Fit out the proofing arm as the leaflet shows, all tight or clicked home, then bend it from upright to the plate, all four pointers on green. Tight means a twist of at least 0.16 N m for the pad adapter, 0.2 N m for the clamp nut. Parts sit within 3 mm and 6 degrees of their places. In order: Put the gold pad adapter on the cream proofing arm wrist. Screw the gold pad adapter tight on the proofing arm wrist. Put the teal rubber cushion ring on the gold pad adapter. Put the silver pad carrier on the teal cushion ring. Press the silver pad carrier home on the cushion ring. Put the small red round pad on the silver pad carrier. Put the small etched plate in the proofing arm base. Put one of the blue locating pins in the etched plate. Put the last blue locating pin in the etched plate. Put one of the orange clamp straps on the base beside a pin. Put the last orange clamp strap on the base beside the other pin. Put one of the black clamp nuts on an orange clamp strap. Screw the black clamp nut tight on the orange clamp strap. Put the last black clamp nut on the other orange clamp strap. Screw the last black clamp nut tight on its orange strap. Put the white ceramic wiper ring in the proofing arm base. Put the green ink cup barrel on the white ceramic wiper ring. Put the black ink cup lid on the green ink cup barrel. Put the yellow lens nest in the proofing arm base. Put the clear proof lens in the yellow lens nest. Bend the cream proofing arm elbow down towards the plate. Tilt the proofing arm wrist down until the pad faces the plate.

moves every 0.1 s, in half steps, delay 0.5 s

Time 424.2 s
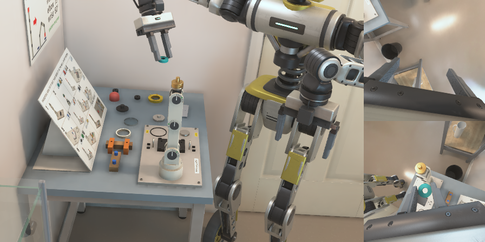C531 R494635562533584457420501440030e480596658 L580649477500600500584500445110e644612504

hold
R503500495
R509500489
R521502475
R534502462
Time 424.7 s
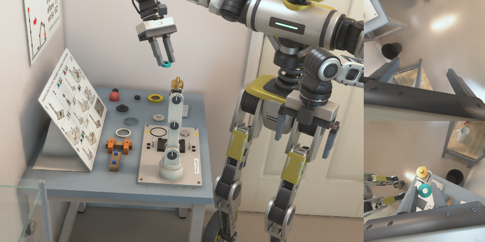C531 R495637560535583457422500437031e479596656 L580649477500600500584500445110e644612504

R537506457499500502500
R534512462
R521516475e501488475
R508516491
R501510498
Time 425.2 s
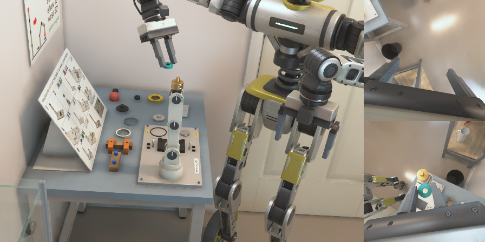C531 R497637558535583457422500437031e479595653 L580649477500600500584500445110e644612504

R499506502
hold
hold
R500508500
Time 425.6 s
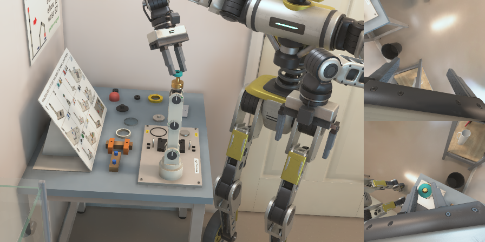C531 R504640549535583457422500437030e478591645 L580649477500600500584500445110e644612504

R500516500
R500522500
R499526502
R498516499
hold
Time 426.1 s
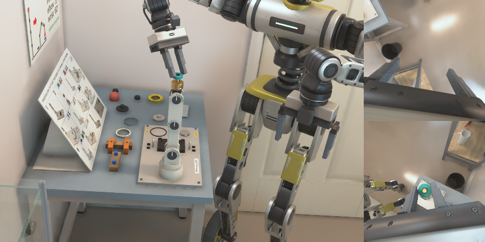C531 R504641549535583456422499437031e478592645 L580649477500600500584500445110e644612504

hold
hold
R497510501502500501516
hold
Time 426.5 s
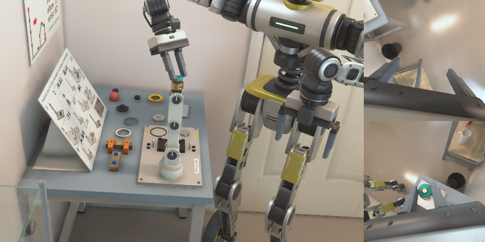C531 R504643550535583456422500437030e478593645 L580649477500600500584500445110e644612504

R498506499
hold
R500490500
R500480500
R498476520501494503500
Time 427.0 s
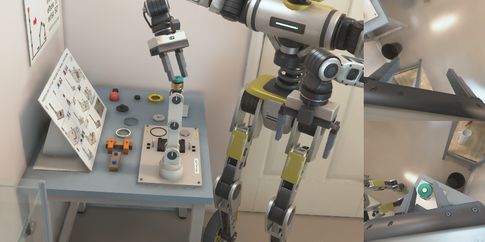C531 R504644550535583457422500437047e478593645 L580649477500600500584500445110e644612504

R491482555502484508503
R487492587503474511497
R485504602504468514500
R486518605504466514497
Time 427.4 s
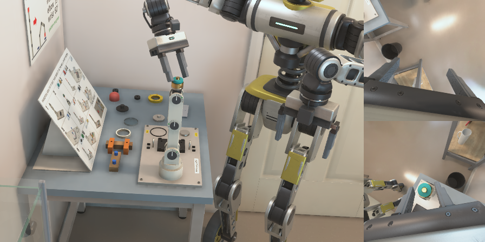C531 R504643550535583457422500437046e478593645 L580649477500600500584500445110e644612504

R486528600505464512500
R486540596505462512500
R487552590506462510500
R489566584506464510497
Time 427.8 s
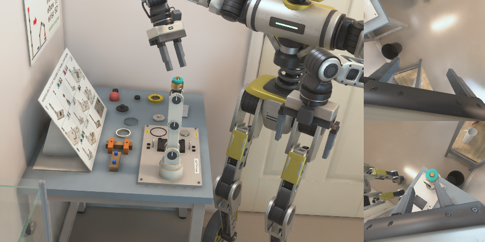C531 R502640563535586463432496427043e479595654 L580649477500600500584500445110e644612504

R489576579507464508500
R490582573505462507500
R489586570506462506500
R489588570504462505500
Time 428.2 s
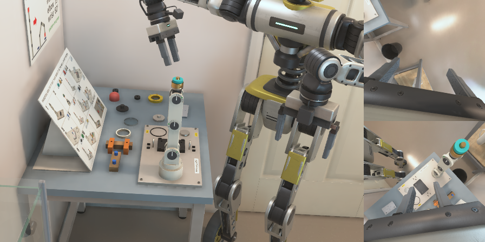C531 R499649587535590476458492410043e483608672 L580649477500600500584500445110e644612504

R490588568504462505500
R490586568505464503496
R489586567504464500500
R490586568504462500500e505494507
